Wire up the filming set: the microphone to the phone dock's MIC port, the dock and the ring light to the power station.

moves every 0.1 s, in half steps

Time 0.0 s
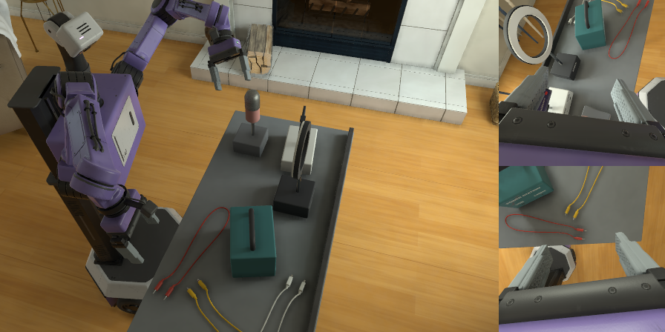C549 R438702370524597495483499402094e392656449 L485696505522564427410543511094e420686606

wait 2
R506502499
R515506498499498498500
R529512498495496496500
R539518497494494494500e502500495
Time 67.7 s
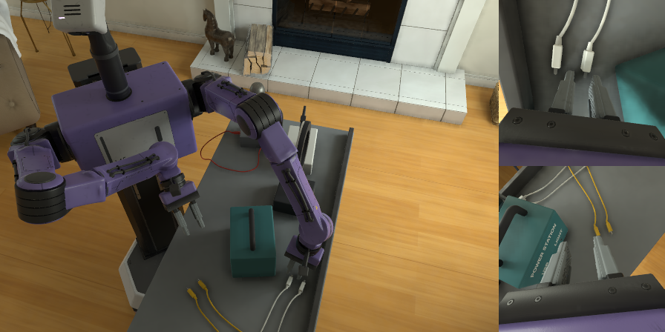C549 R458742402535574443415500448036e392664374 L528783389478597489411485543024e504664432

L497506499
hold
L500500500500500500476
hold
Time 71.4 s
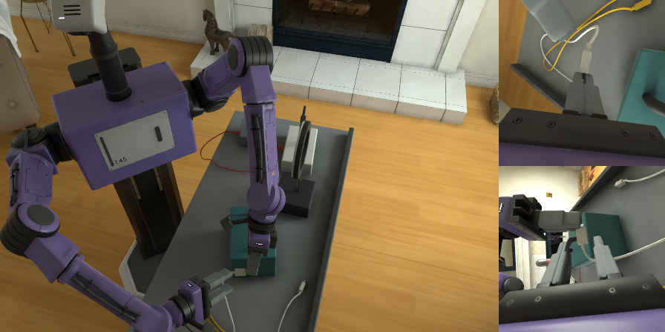C549 R484742365570533564501589454036e383680365 L497746371482587454499546589003e499636453

R512504509
R523508517500498500500
R531510524
R528510521500498500500
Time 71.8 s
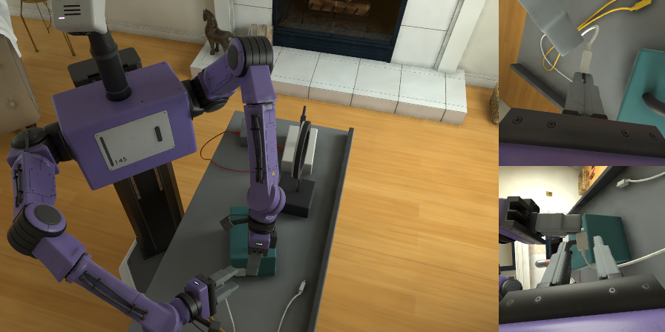C549 R488743368569533565501589454036e386681366 L497746371482587454499546589003e499636453

R521508518
R515508515
hold
hold
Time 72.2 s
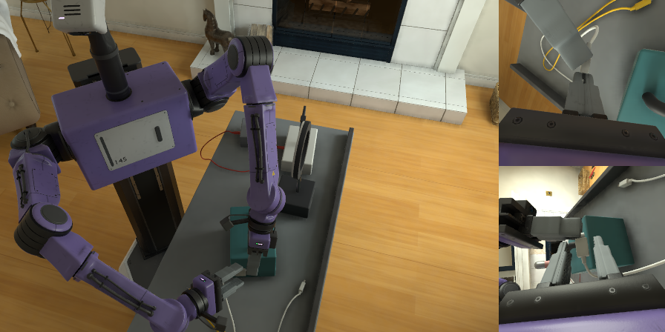C549 R490744370569532565501589454036e388683367 L497746371482587454499546589003e499636453

hold
R500500500500500500464
hold
hold
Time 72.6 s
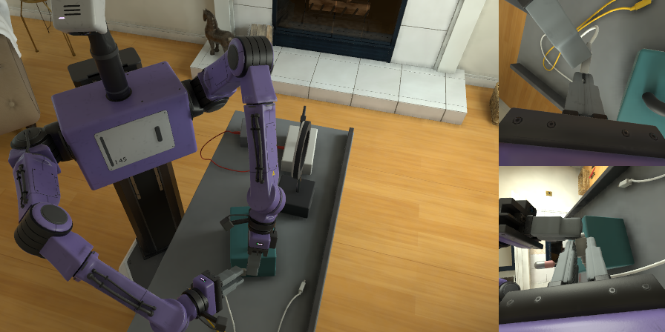C549 R490744370569532565501589454017e388683367 L497746371482587454498546589003e499636453

hold
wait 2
L500500500499502498515
hold
hold
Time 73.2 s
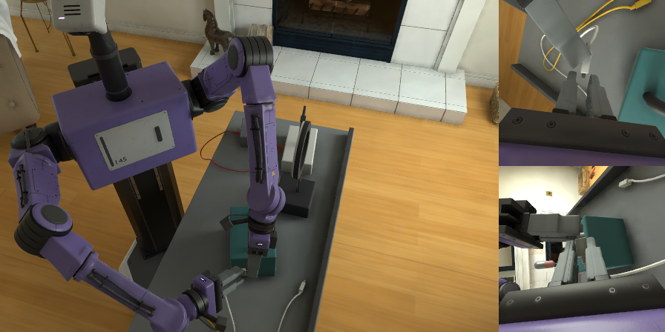C549 R490744370569532565501589454017e388683367 L497746371482587454500546589018e499636453

hold
R489502501498500501500 L506492506501500502500
R472510504491500500500 L520478516501502502500
R455524509484500500500 L535468531505508504500
R442538516475498500500 L543466545508518507500
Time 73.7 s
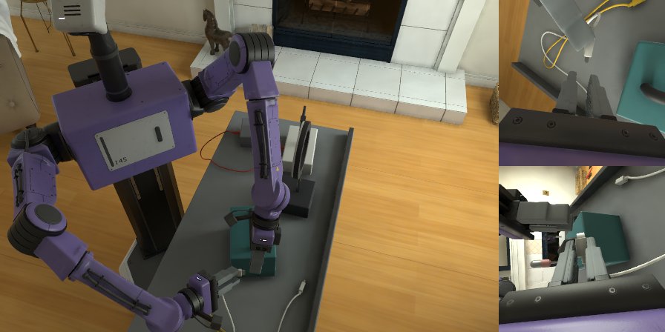C549 R486746371569535563501587450017e385680366 L501743374480587455501546589018e500635456

R437548523467496502500 L543476554515528510500
R436554529462496505500 L535490556518534513500
R440556536459498504500 L527502556521536513482
R442554544459498504500 L520510557523536512500
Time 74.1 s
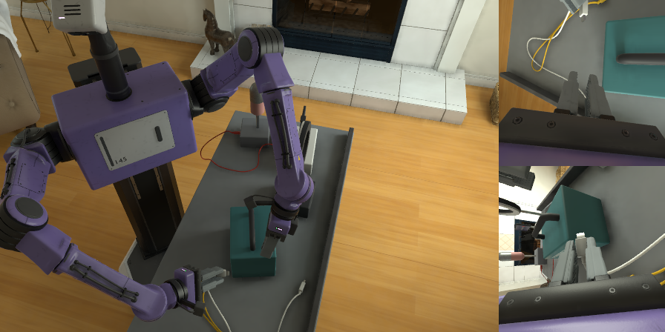C549 R475756376568550554501573432017e378672365 L507740384467589469515537592001e506636461

R451550552458498503500 L514512558523536512500
R460546561459496504500 L513512561525536511500
R474542569461496503500 L513514564525536511500
R487538576460498502500 L512514567524536510500
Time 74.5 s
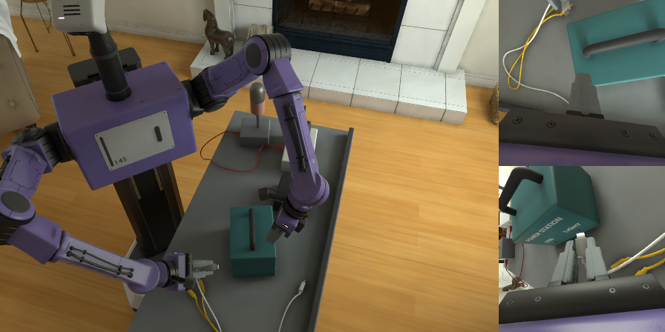C549 R467764386566564541501553416017e374668365 L510742395456589492534525591000e510640460

R497538582459498500500 L509516570524536510500
R504534585458498498500 L506514570525536509500
R509532586460498497500e511566487 L503516571526534511500
R514530584460500494500e528572493 L502516570526534511500
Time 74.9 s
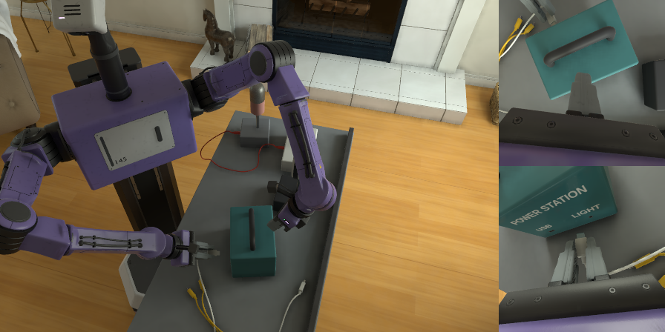C549 R468771402565572524503530405017e374676363 L512745407451586516552515584000e512643457

R519528579461500492500 L498516570526534511500
R517526573465500490500 L494514567527534508500
R514520563470500491500 L487512564527534508500
R511516549477502492500 L484510557524532507500
